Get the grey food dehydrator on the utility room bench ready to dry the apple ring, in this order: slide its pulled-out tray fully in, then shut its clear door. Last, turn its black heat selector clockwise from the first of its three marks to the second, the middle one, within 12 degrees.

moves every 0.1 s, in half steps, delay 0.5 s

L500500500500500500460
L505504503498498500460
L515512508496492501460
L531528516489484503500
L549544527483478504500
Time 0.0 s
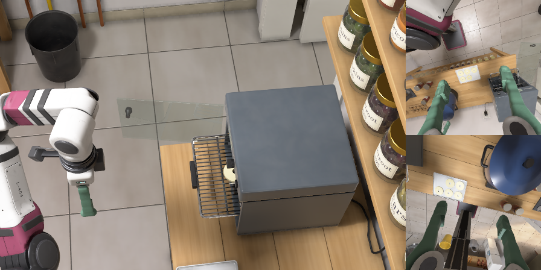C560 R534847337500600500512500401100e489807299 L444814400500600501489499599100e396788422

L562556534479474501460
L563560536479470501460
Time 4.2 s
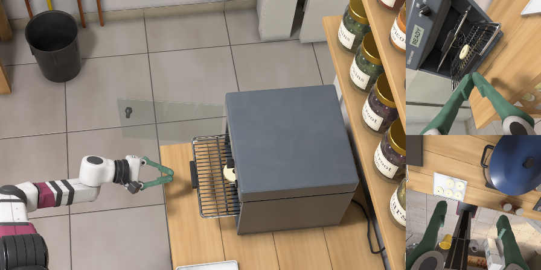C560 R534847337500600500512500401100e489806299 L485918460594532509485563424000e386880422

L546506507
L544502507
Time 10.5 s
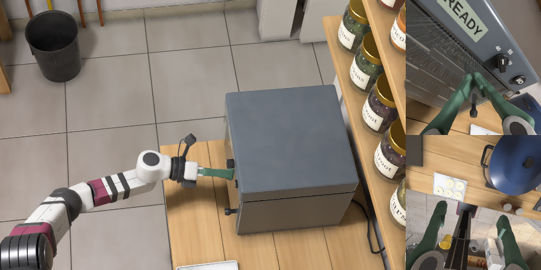C560 R533847337500600500512500401100e488806299 L525899451598518497514415450000e419885422

R500500500 L455468497500506492500
L456452495499504487500
L474446498500500484500
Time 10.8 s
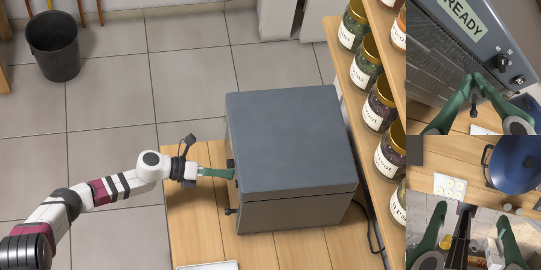C560 R533847337500600500512500401100e488806299 L525899451598518497514415450000e419885422

L496450501500496484500
L516468502499492487500
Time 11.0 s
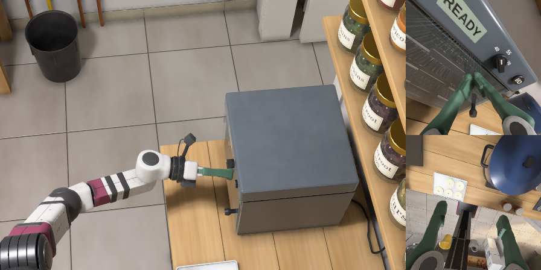C560 R534847337500600500512500401100e488806299 L524898451599517497513415449000e418885423

L528486503500490492500
L531494501500490494500
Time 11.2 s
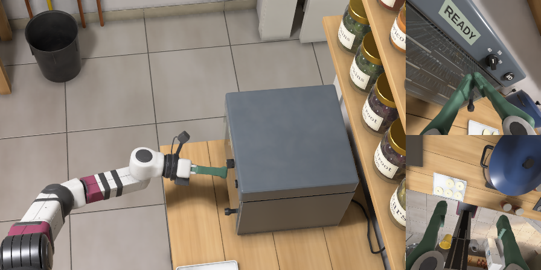C560 R534847337500600500512500401100e489806299 L520895450599514494510414449000e412883425

L524498502501490496500
L512500501500494498500
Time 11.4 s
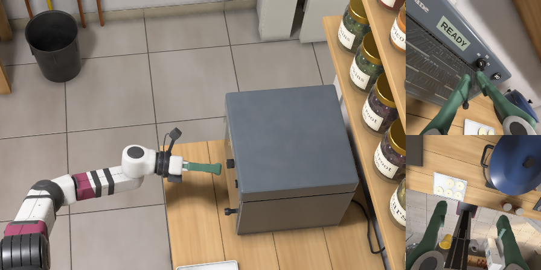C560 R533847337500600500512500401100e488806299 L516889450599509494504414450013e408881426

hold
hold
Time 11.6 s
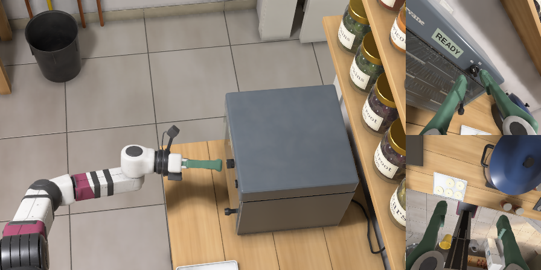C560 R533847337500600500512500401100e488806299 L517885450600504497502413450030e408882426

hold
L500500500502500499470
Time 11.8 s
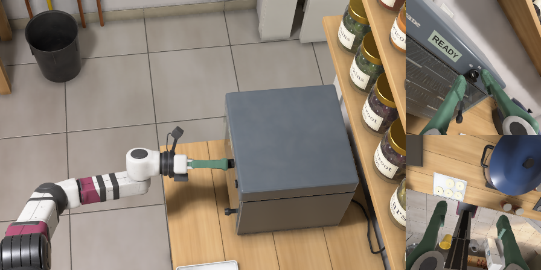C560 R534847337500600500512500401100e488806299 L521884451600501500501413450030e411884424

hold
L500498498502500500500
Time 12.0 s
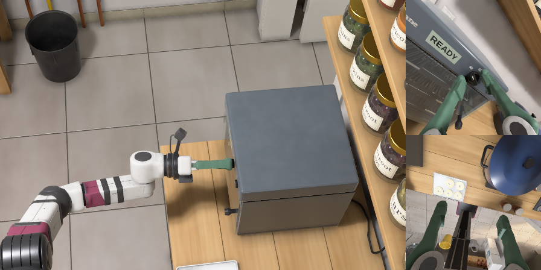C560 R534847337500600500512500401100e488806299 L523884451600501503502413450030e412885423

L500498500502500500500
L498500500504500501500
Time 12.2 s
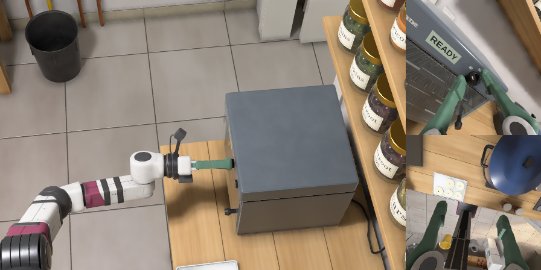C560 R533847337500600500512500401100e488806299 L522884451600500503502413450030e412885423

L498500500508500500500
L500500500525500500500
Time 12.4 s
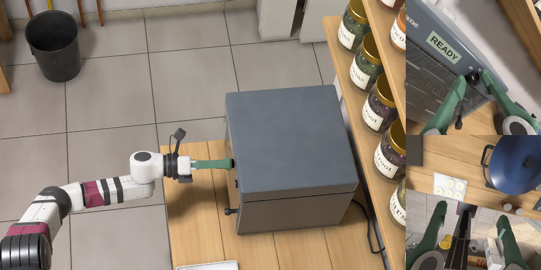C560 R534847337500600500512500401100e488806299 L522884451600500503502414450030e412885423

L500500500545500503500
L500502500567500504500
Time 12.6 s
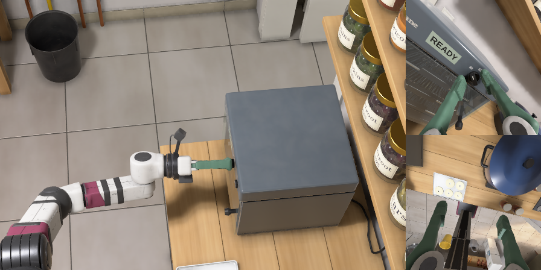C560 R534847337500600500512500401100e488806299 L523884451600500503502414449030e412885423

L500502500585500505500
L500502500588500503500
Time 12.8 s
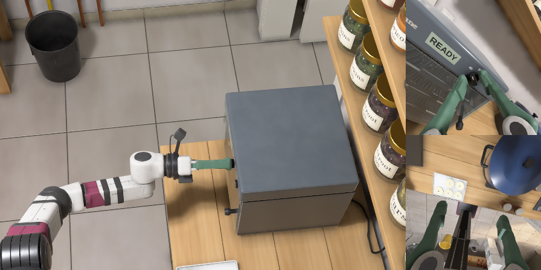C560 R534847337500600500512500401100e488806299 L522884451600500503502415448020e412885423

L500502500581500504500
L500502500563500503500
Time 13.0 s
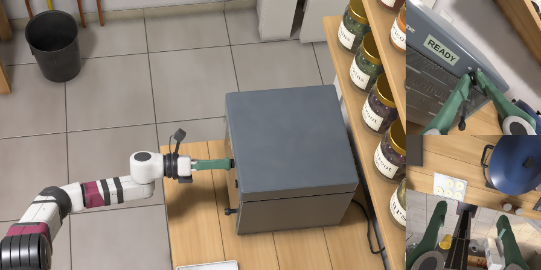C560 R533847337500600500512500401100e488806299 L522884451600500503502419441009e412885423

L500502500543500500500
L500502500521500499500
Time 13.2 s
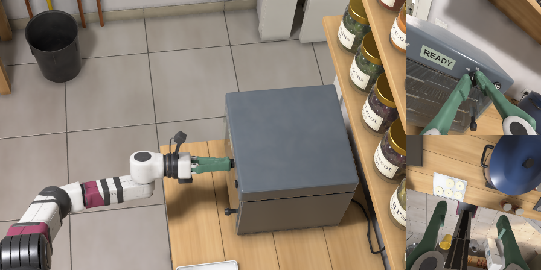C560 R534847337500600500512500401100e488806299 L522884451600500503503436423009e412885423

hold
hold
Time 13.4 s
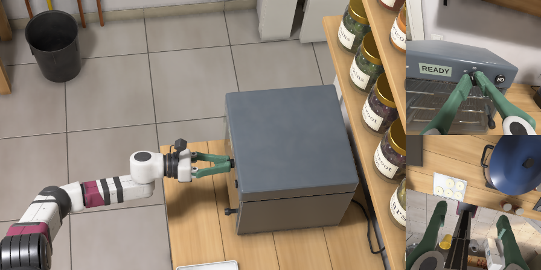C560 R534847337500600500512500401100e488806299 L522884451600500503503466406008e412885423

L498502501500500500540
L496502501500500500540
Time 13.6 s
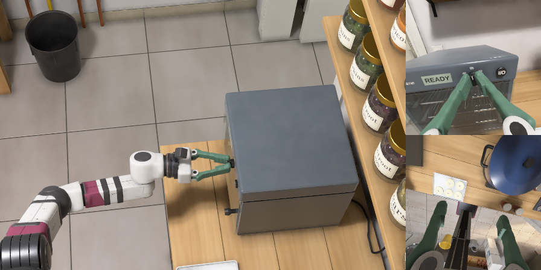C560 R534847337500600500512500401100e489806299 L522884451600501503503490401008e412885423

L494502500500500500540
L492502500498502500540
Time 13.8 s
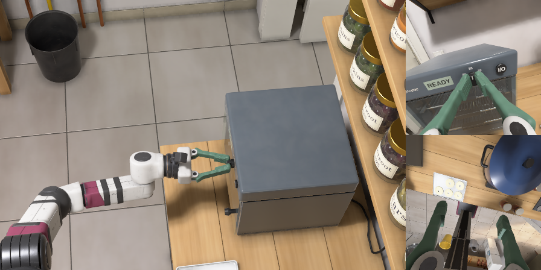C560 R534847337500600500512500401100e489806299 L522884451600500503503500400008e412885423

L482500498498504500540
L474498498500506500540
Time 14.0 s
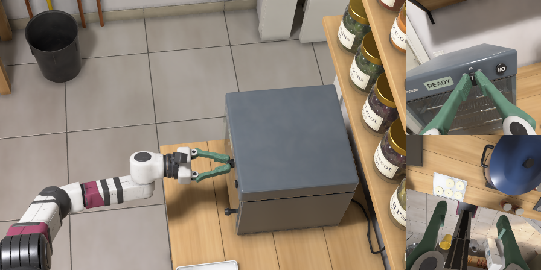C560 R534847337500600500512500401100e489806299 L522884451600500503503500400008e412885423

L456498495500514500540
L440498493500522500540
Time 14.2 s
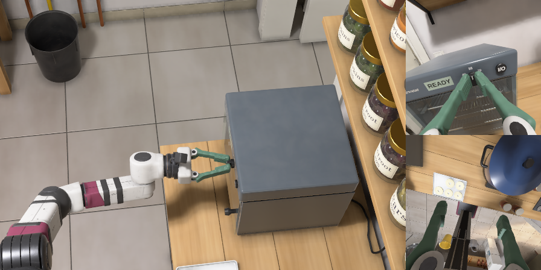C560 R534847337500600500512500401100e488806299 L522884451600500503503501400008e412885423

L430500493500524500540
L430498493499522498540
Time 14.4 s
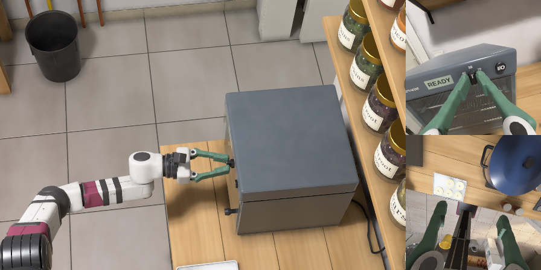C560 R534847337500600500512500401100e489806299 L521884451600500503503500400017e411885423

L442498492499518498540
L460498494500514498534
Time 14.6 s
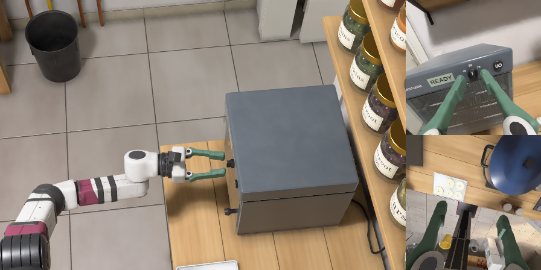C560 R533847337500600500512500401100e488806299 L518884450600500499499500400034e409884424

L480500497
L495500497500502500500
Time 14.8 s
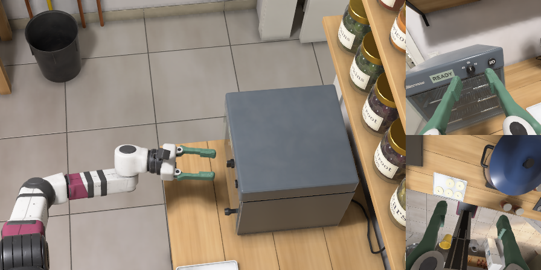C560 R534847337500600500512500401100e488806299 L510884450600501491491500400052e403880427

L500500498
R500500500
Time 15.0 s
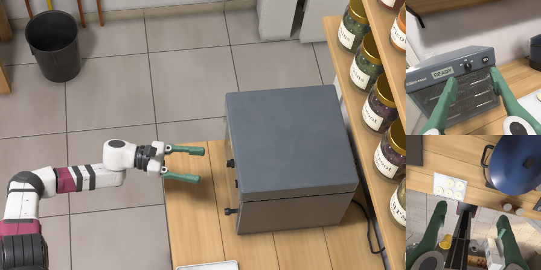C560 R533847337500600500512500401100e489806299 L503884449599500483483500401070e397876429

hold
hold
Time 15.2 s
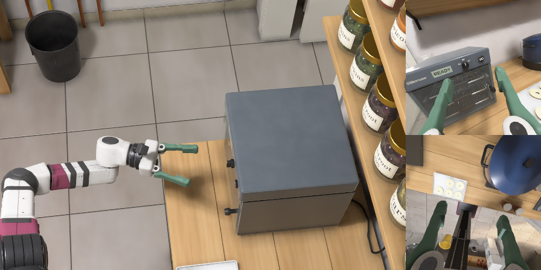C560 R533847337500600500512500401100e489806299 L499884449598500479479500402088e394873430

hold
hold
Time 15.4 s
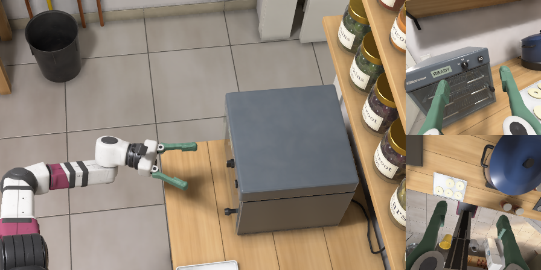C560 R534847337500600500512500401100e489806299 L499884449598500478478500402100e393872430

hold
hold
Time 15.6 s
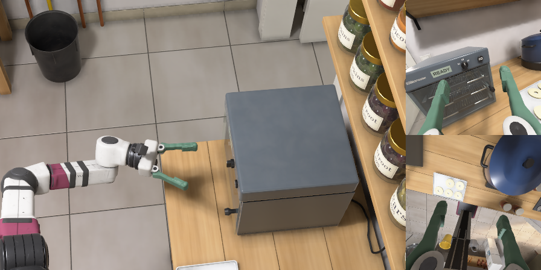C560 R534847337500600500512500401100e489806299 L499884449598500478478500402100e393872430

hold
hold
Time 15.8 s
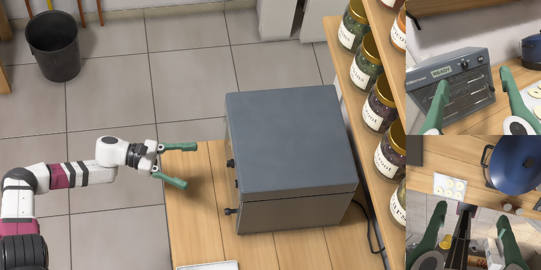C560 R534847337500600500512500401100e489806299 L499884449598500478478500402100e393873430

hold
hold
